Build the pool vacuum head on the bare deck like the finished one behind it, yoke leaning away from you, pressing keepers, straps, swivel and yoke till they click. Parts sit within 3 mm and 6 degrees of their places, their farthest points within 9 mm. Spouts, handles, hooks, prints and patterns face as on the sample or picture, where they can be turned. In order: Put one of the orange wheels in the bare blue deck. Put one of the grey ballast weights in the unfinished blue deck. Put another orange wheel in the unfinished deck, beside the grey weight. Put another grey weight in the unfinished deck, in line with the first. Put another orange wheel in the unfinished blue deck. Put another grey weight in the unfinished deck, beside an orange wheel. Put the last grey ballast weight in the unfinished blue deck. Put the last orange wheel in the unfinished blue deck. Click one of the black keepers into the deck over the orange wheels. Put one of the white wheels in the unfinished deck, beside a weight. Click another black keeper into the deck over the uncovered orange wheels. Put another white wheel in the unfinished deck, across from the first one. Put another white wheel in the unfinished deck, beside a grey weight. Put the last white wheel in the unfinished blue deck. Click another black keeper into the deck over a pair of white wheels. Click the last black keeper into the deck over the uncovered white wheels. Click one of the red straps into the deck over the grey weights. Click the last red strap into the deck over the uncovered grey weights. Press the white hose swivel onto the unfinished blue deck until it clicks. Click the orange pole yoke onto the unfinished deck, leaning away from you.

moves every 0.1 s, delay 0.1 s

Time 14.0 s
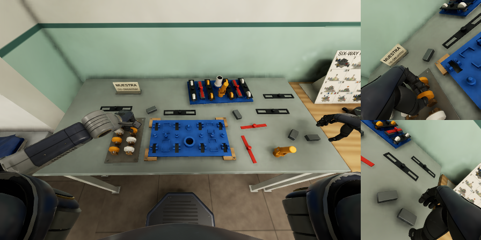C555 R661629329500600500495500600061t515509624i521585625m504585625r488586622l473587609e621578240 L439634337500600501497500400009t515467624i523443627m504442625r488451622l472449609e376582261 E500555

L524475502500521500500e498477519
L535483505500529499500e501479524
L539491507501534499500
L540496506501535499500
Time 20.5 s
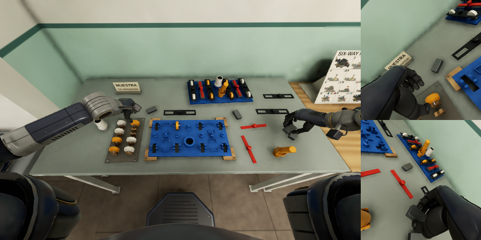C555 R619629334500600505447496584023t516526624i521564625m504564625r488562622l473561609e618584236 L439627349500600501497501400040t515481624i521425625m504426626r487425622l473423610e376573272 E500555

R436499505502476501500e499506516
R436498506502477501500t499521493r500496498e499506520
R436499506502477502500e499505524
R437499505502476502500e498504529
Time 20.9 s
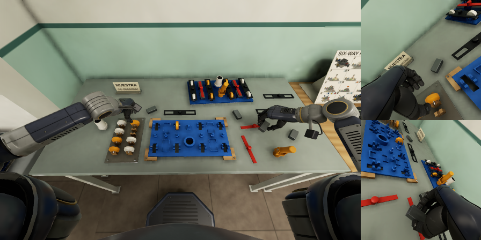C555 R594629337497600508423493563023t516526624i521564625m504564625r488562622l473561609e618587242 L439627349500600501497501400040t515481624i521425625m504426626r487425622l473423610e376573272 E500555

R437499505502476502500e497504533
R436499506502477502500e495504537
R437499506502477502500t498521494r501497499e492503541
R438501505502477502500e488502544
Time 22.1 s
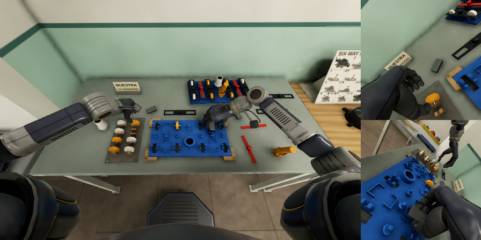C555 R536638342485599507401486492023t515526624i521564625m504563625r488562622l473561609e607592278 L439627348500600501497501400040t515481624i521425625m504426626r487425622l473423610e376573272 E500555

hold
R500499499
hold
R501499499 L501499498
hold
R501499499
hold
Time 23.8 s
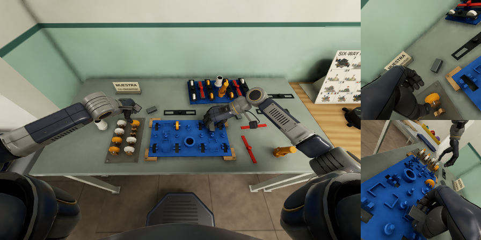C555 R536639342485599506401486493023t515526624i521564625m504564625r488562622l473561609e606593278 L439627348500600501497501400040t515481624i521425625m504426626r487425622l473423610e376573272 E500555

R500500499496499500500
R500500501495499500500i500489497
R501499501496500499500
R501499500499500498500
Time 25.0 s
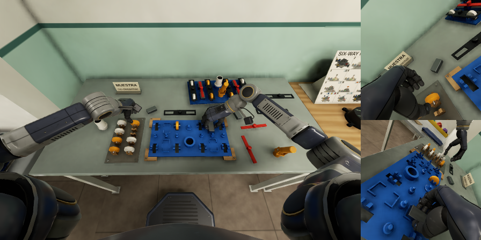C555 R535641343496600499400496493023t515526624i521564625m504564625r488563622l473561609e605589284 L440627348500600501497501400040t515481624i521425625m504426626r487425622l473423610e376573272 E500555

Rt500505499i500497500m500498500r500499500 L500505499499499500500t500495500i500504500m500506500
R500499499t500499500i500501500m500501500r500501500l500501500 L500509500t500495500i500504500m500506500r500506500l500503500
Rt500498500i500502500m500502500r500502500l500503500 L500513500t500496500i500504500m500506500r500506500l500504500
R500498499t500497499i500503499m500503499r500503500l500504500 L500515499t500496500i500504500m500506500r500506500l500504500
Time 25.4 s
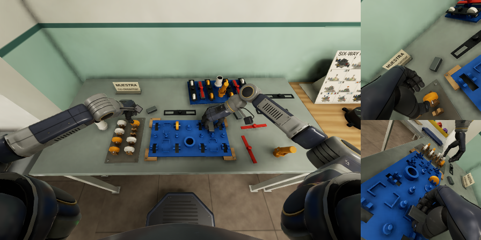C555 R535641343496600499400496493026t515524625i521566626m504565626r488564622l473561609e605589284 L440630348500600500498500400030t515475624i521429625m504432626r487431622l473427610e377574272 E500555

R500497499t500496500i500504500m500504500r500504500l500505500 L500515498t499496500i500504500m500506500r500506500l500504500
R500494499t500490500i500512500m500512500r500514500l500516500e502494502 L500512499t499496500i500504500m500506500r500506500l500505500
R502489499t500489500i500514500m500514500r500515499l500516500 L500509499t500495500i500504500m500506500r500506500l500505500
R510483498500502500500t500492500r500512499l501513499 L500505499t500495500i500504500m500506499r500506500l500506500
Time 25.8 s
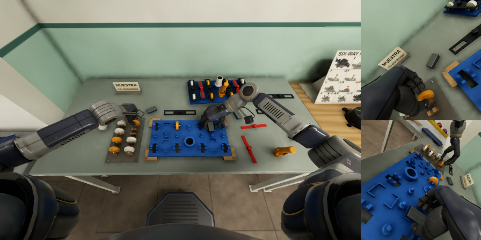C555 R535639343496600499400496493042t515517624i521574626m504574625r488574622l472574610e605588285 L439636348500600500498500400018t515471624i521435625m504440626r487439622l473433610e378579271 E500555

R520480497500504500500l500507499 Lt500495500i500504500m500504499r500506500l500506500
R535483496500508500500t500499500i500501500l500504500 Lt500500499i500504500m500500499r500506500l500506500
R548489494500511499500e519493471 Lt500500499i500504500r500505500l500506500
R555494494500512499500e518494467 Li500504500l500506500
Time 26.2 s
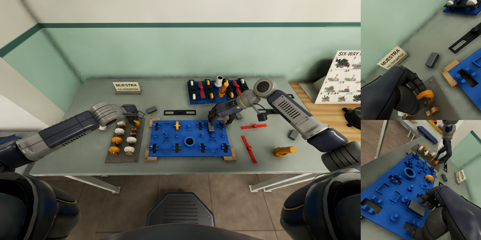C555 R544633342496600499400496500055t515512624i521582625m504581625r488582621l473584609e610586279 L440637348500600500498500400012t515468625i521439625m504442626r487446622l472439610e378579271 E500555

R558497494500513499500e514497467 Li500505500l500506500
R559499494500513499500e511498469 L500494499t500496499i500502499r500497499l500501500
R558500494500513499500e509497472 L501488499t501487497i500505498m500503499e498490504
R558500494500513499500e506497476 L505477499500503500500t502480493i499509496m500505498
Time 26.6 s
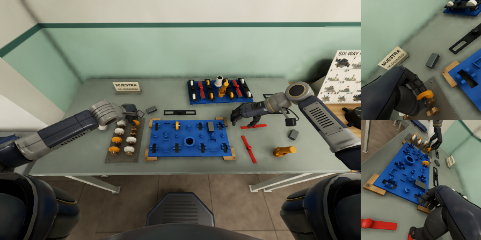C555 R569631340497600500402497519055t515512624i521582625m504581625r488582621l473584609e617584264 L439636348500600500498500400012t515469624i521442626m504441625r487448622l472446610e378579271 E500555

R558500494500513499500e505496480 L511469499500507500500t502481493i499510496m501506497
R558500494500513499500e504496484 L528470499500515500500t502481493i499512495m501508497r500501500l500501500
R558499494499513499500e503496488 L544475498500524499500t502483494
R558499494499513499500e503494492 L553484498501529499500
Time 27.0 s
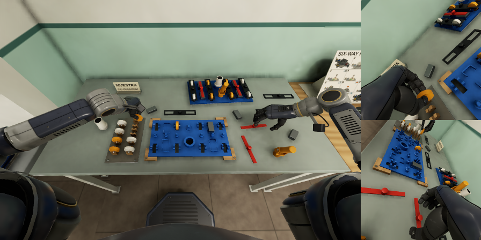C555 R599631337498600501409498541055t515512624i521582625m504581625r488582621l473584609e619583254 L449624348500600500481500402009t515465623i521441625m504441625r487446621l472445610e377571276 E500555

R558500494500513499500e503493494 L556492498501531500500i500512496
R556501494500512499500e503492500 L557497497500531499500
R553502495500512499500e502493504 L557499497500531499500
R544503496500510499500e501494507 L557500497501531499500
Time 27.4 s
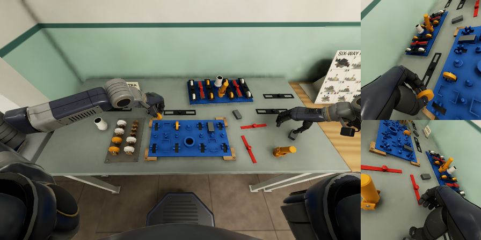C555 R621631335499600500417499556055t515512624i521582625m504581625r488582621l473584609e620580252 L471620348500600500443500418009t515465623i521441625m504441625r487447621l472445610e385566290 E500555

R534505496500508499500 L557500498501531498500
R522505497500505499500 L557500498501532498500
R511505498500503499500 L556500497501532499500
R503503499 L555503497501531499500
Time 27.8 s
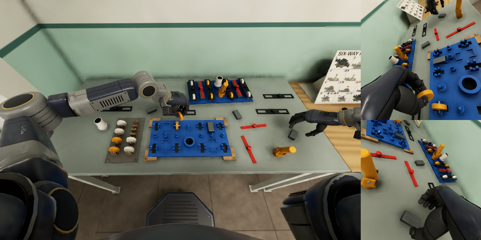C555 R638634334499600500425499566055t515512624i521582625m504581625r488582621l473584609e620578254 L500621347502600500409502460009t515465623i521441625m504441625r487447621l472445610e400568305 E500555

R500500499 L552508497500529499500e551514522
L540515497500523499500e544513515
L527519498501516499500e532514507
L513517499501508499500e518512502
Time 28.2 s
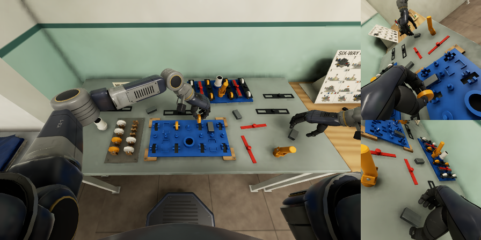C555 R638635334500600500426500567055t515512624i521582625m504581625r488582621l473584609e620579254 L519625346503600499400503495009t515465623i521441625m504441625r487447621l472445610e421573315 E500555

L503513498e507509499
L498507499e501504499
L498502499
hold
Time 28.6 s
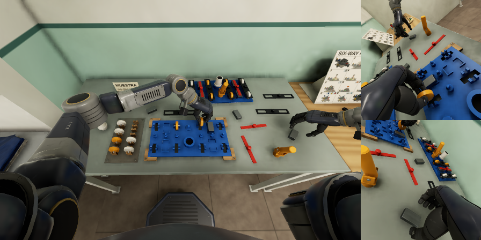C555 R638635334500600500426500567055t515512624i521582625m504581625r488582621l473584609e620578254 L523631346503600499400503502009t515465623i521441625m504441625r487447621l472445610e426577316 E500555

R499499499
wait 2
R498498499 L498499499
hold
L498499499
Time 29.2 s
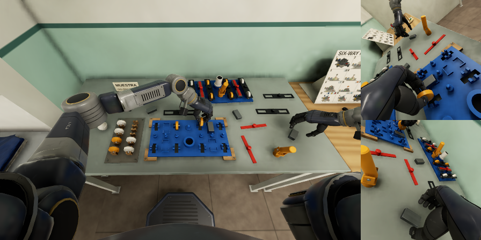C555 R638635334500600500426500567055t515512624i521582625m504581625r488582621l473584609e620579254 L523631346503600499400503502009t515465623i521441625m504441625r487447621l472445610e425577316 E500555

hold
L499499499
hold
R498499499 Lm500509496
L498499498
L497500497
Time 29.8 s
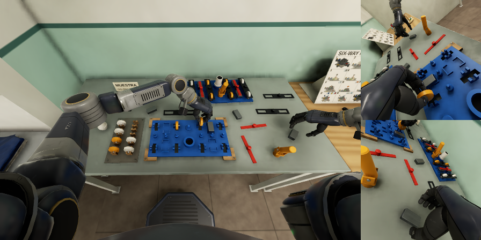C555 R638635334500600500426500567055t515512624i521582625m504581625r488582621l473584609e620579254 L522631346503600499400503502009t515465623i521441625m504441625r487447621l472445610e425577315 E500555

L498502498
L499504499
L499505499
L499504499
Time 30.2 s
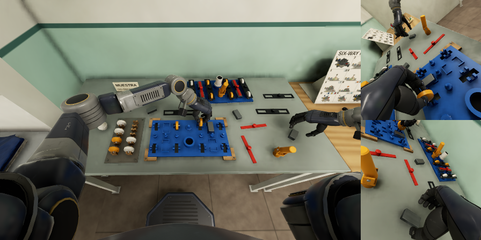C555 R638635334500600500426500567055t515512624i521582625m504581625r488582621l473584609e620579254 L522631346503600499400503502008t516465623i521441625m504442625r487447621l472445610e425577315 E500555

L499504499
L499505499
L499505499
L499504499
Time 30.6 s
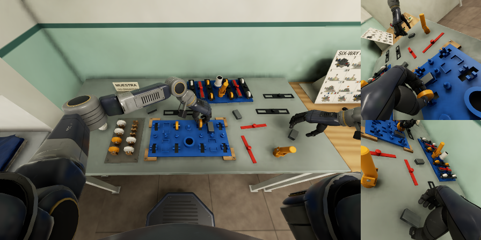C555 R638635334500600500426500567055t515512624i521582625m504581625r488582621l473584609e620579254 L522634346503600499400503502008t516465623i521441625m504442625r487447621l472445610e425579315 E500555

L499504499
L499504499
L499504499
L499504498
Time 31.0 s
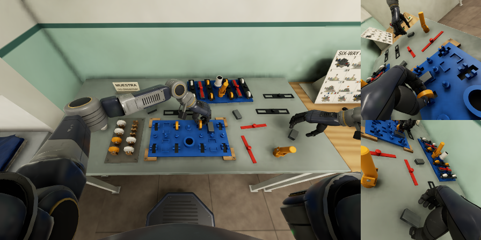C555 R638635334500600500426500567055t515512624i521582625m504581625r488582621l473584609e620579254 L522636346503600499400503502008t516465623i521441625m504442625r487447621l472445610e425580314 E500555

L499505498500500499500
L499503499
hold
L499500499
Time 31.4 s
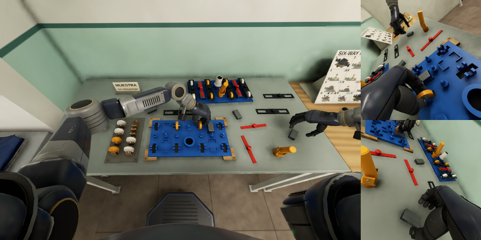C555 R638635334500600500426500567055t515512624i521582625m504581625r488582621l473584609e620579254 L522638346504600499400504502008t516465623i521441625m504442625r487447621l472445610e425582314 E500555

hold
hold
R499501499t500506500i500495500m500495500r500495500l500496500 L499499499t500491498i499506498m500505498
R499504499500499500500 L499498499t500501500i500501500m500501500
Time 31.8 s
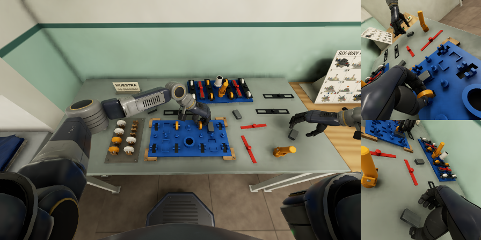C555 R638635334500600500426500567055t515512624i521582625m504581625r488582621l473584609e620579254 L522638346504600499400504502008t516465623i521441625m504442625r487447621l472445610e425582314 E500555

R499509499t500505500i500495500m500495500r500495500l500496500 Lt500501500i500498500m500498500r500498500l500498500
R499512499500499500500t500504500i500495500m500495500r500495500l500496500 L499498499t500502500i500497500m500497500r500497500l500497500
R499513499t500504500i500495500m500495500r500495500l500496500 L499494499t500503500i500496500m500496500r500495500l500495500
R499513499i500495500m500495500r500495500l500496500 L499488499t500508500i500492500m500491500r500488500l500491500
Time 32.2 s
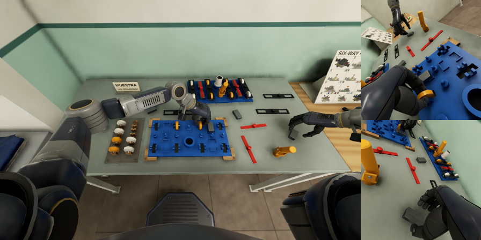C555 R638638334500600500425500566044t515517624i521576625m504576625r488577621l473580609e619580255 L522638346504600499400504502012t515468624i521440626m504440626r487446621l472444610e425582314 E500555

R499512499t500504500i500495500m500495500r500495500l500496500 L497478499t500512500i500488500m500487500r500483500l500482500e497487504
R498509499t500504500i500495500m500495500r500495500l500495500 L492469499e492481504
R498504498t500504500i500495500m500495500r500495500l500495500 L479464499500498500500r500491500l501490499
Rt500504500i500495500m500495500r500495500l500495500 L465464499500497500500
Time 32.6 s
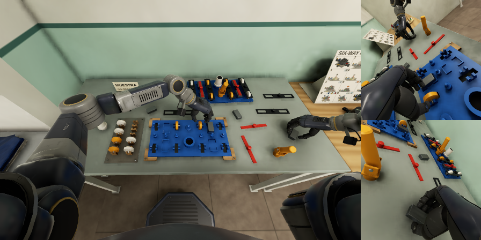C555 R638644334499600500425500566033t515522624i521570625m504569625r488570621l472574609e618583256 L521631346504600499400504502033t515477624i521429626m503429626r487431621l472430610e423576315 E500555

Rt500504500i500494500m500501500r500495500l500495500 L452472500500496500500
Rt499500500i500497500r500495500l500495500 L444482500500495500500l500499500e457492480
Rt500508498i500496498m500498499r500495500l500493500 L441490499500494501500
Rt501516496i500493498m500494499r500498499 L441496499499494501500
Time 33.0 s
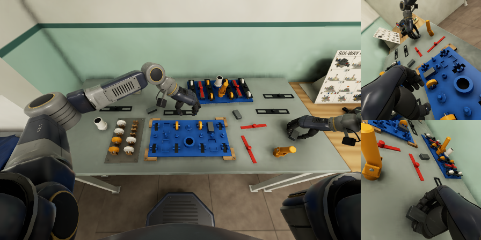C555 R638644334499600500425500566026t515524625i521565626m504567625r488565622l472568609e618583256 L504617346504600500400504496039t515480624i521426626m503426626r487425621l473424609e406572309 E500555

Rt502523493i499490496m500493498r500497499 L441499500499494501500e464502469
R499498500 L440500499500495501500e468501468
R499493500i499488496m501495498l500499500 L440500499500495501500e471503466
R498487499t500520494i500487496 L440500500500494501500e475501467
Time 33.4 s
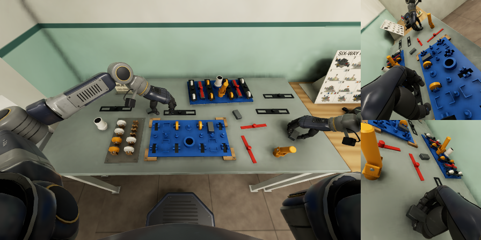C555 R638645334499600500425500566023t516527624i521565625m504564625r487563622l472562609e618583257 L475616346503600500401503486040t515481624i521426626m503426626r487425621l473423609e389572294 E500555

R492477498500498499500m500494498e505490493 L440500500500494501500e479501468
R483470496501496500500e505489488 L440500499499494501500e482501471
R467471494502493501500e503495482 L440500499499495501500e485500472
R452477492502490501500e500502480 L440500500500495501500e488500475
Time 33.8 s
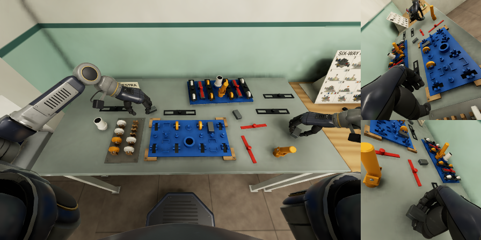C555 R635636333500600500423500563023t516527624i521565625m504564625r487563622l472561609e620580253 L449616346502600500403502477040t515481624i521426626m503426626r487425621l473423609e379573279 E500555

R443486490502488501500e498507482 L442500500500494501500e491499478
R440493490502487502500e496509485 L445500500500494501500e493498482
R439496490502487502500e496511490 L453500500500496501500e495498487
R439498490502487502500e495511494 L463500500500497501500e496498492
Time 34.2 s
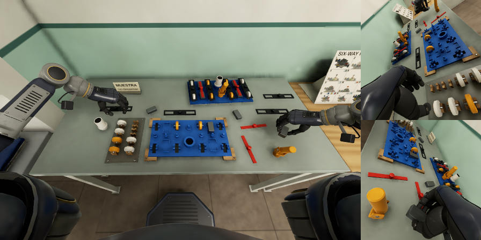C555 R611630330498600503413497549023t516527624i521565625m503564625r487563622l472561609e620582244 L423616346501600500405501469040t515481624i521426626m503426626r487425621l473423609e375573268 E500555

R439499491502486503500e495511498 L475500500500497501500
R440499490502486503500e495511502 L485499499
R440499490502487503500e496510505 L494500499
R440499490502487503500t499520494r501497499e496509510
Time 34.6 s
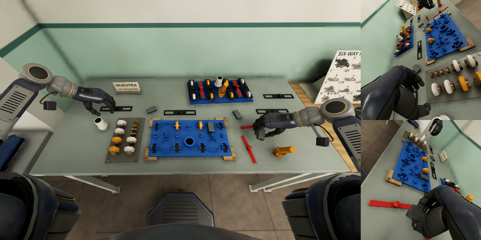C555 R584629326494600506405493530023t516527624i521565625m503564625r487563622l472561609e618587243 L411616346500600500406501465040t515481624i521426626m503426626r487425621l473423609e374573265 E500555

R440499490502487503500e496509515 L500499499
R441500491502487503500e495509519
R442503491502487503500e494509523
R445505491502488502500
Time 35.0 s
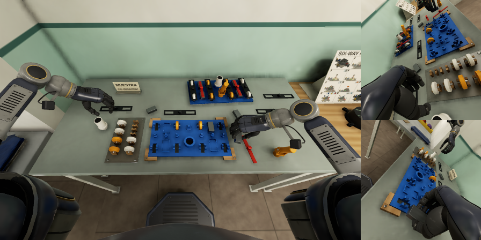C555 R558629322489599507401489510023t516527624i521565625m503564625r488563622l472561609e616591248 L411616346500600500406500465040t515481624i521426626m503426626r487425621l473423609e374572265 E500555

R455510492501490502500
R468514494501493502500
R484515496501496502500
R496512498
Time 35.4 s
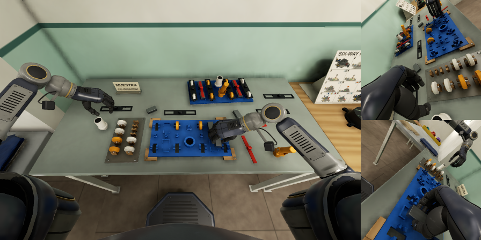C555 R539633319486599506401486495023t516527624i521565625m503564625r488563622l472561609e612596257 L411616346500600500406500465040t515481624i521426626m503426626r487425621l473423609e374572265 E500555

R501506499500500500500
hold
hold
hold
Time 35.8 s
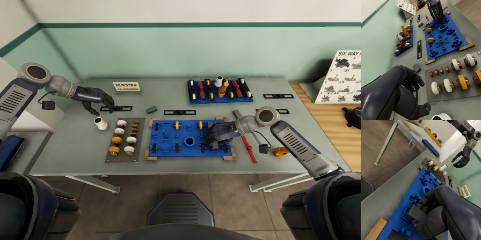C555 R536638319485599506401486493023t516527624i521565625m503564625r488563622l472561609e611597257 L411616346500600500406500465040t515481624i521426626m503426626r487425621l473423609e374572265 E500555

Rt498520494i500488497m501494498
L501500499
R502499499 L502500499
hold
hold
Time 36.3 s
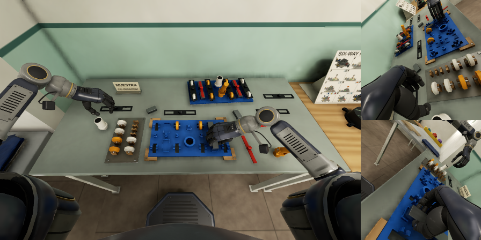C555 R536638319485599506401486493023t515526624i522564626m504564625r488563622l472561609e611597257 L411616346500600500406500465040t515481624i521426626m503426626r487425621l473423609e374572265 E500555

hold
R500499499500501500500
R499499499500502500500
R499500499
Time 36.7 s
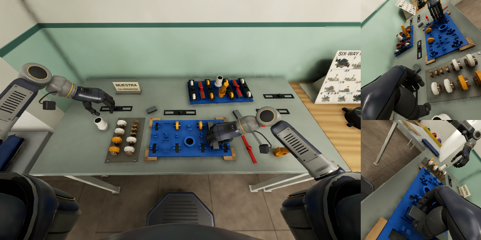C555 R536638319485599506401486494023t515526624i522564626m504564625r488563622l472561609e611597256 L411616346500600500406500465040t515481624i521426626m503426626r487425621l473423609e374573265 E500555

R500503499501501501500e500499499
R501504498
R501502498500500500500
hold
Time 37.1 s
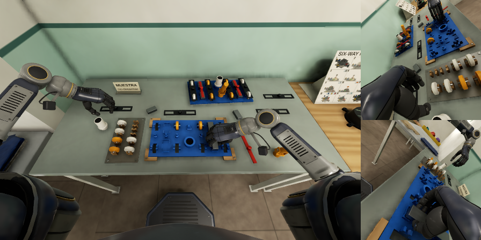C555 R536639318485599507401485495023t515526624i522564626m504564625r488563622l472561609e611598255 L411616346500600500406500465040t515481624i521426626m503426626r487425621l473423609e374573265 E500555

R500500498499500500500
R500500499497500500500
R500500500495499500500
R501500500495499499500t501521494
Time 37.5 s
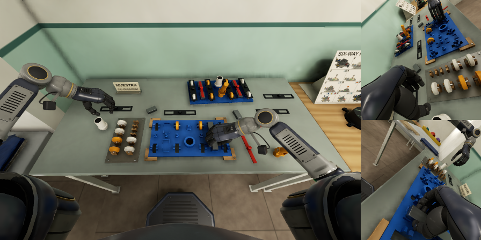C555 R536640318485599504401485495023t515526624i522564626m504564625r488563622l472561609e611598256 L411616346500600500406500465040t515481624i521426626m503426626r487425621l473423609e374573265 E500555

R502499500
R501500500500500497500
R500501500500500495500
R498502500500500494500
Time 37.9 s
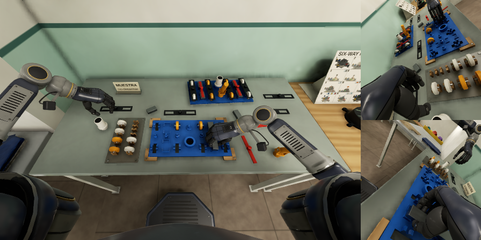C555 R537640319488599500401488495023t515526624i522564626m504564625r488564622l472561609e611596259 L411616346500600500406500465040t515481624i521426626m503426626r487425621l473423609e374573265 E500555

R498503500501500494500
R498502499501500495500
hold
hold
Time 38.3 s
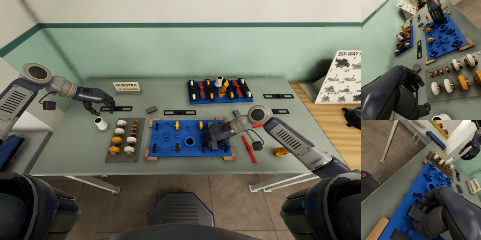C555 R536642319496600501400496495023t515526624i522564626m504564625r488563622l472561609e612595263 L411616346500600500406500465040t515481624i521426626m503426626r487425621l473423609e374573265 E500555

hold
Rt500511498i499494499m500497499r500498499 L501499498500503500500
R501499500t500501500i500500501m500499500r500499500 L502499496500507500500
Rt500499500i500501500m500502500r500502500l500502500 L503499493500513500500
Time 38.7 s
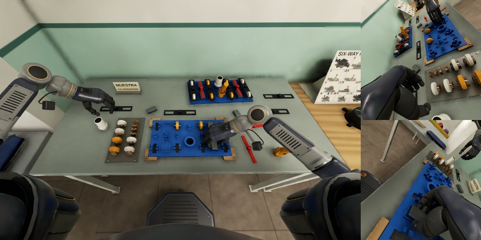C555 R536641319496600501400496495024t515526624i521565626m504564625r488564622l472561609e612594263 L411616346500600500405500468040t515481624i521426626m503426626r487425621l473423609e374573265 E500555

R501498499t500498500i500502500m500503500r500503500l500503500 L504499491500520500500
R500493499t500497499i500504499m500504499r500504500l500505500 L506499489500526500500e505496519
R501487500500501500500t500493499i500509499m500508500r500510500l500510500 L507499487500531500500e506494521
R504480502500507500500t500488500i500515499m500514500r500513500l500517500 L506499486500534500500e507493522
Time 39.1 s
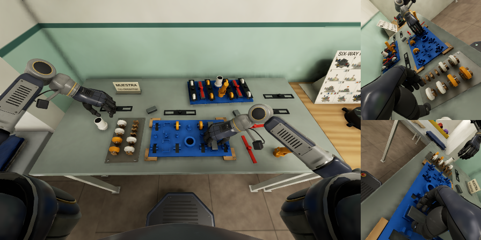C555 R536639319496600501400496495030t515523624i521568626m504568625r488568622l472565609e612594264 L413616342500600500400500502040t515481624i521426626m503426626r487425621l473423609e376572270 E500555

R507476506500514500500i500512500r500513500 L506500485500534500500e508494523
R511479512500522500500m500507500l501510500 L507499485499534500500e508492520
R515485516500529499500t500498500l500505500 L507499485500534500500e506481519
R516490517500533500500 L507500486500534500500e506470520
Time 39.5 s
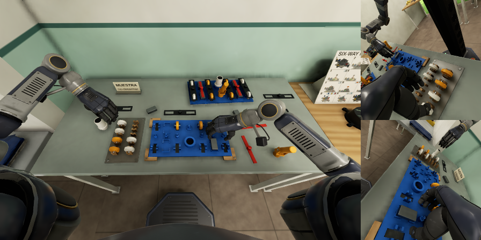C555 R539631322497600501401496516054t515512624i522581625m504581625r488581622l472581610e614591261 L416616337501600500411501546040t515481624i521426626m503426626r487425621l473423609e378569279 E500555

R516494518500534500500 L507501486500534501500e507467518
R516497518500534500500e500499494 L507501485500534500500e509466518
R516498518500534500500e499504495 L506503485500534500500e511468517
R516499518500534500500 L506505486500534500500e511480515
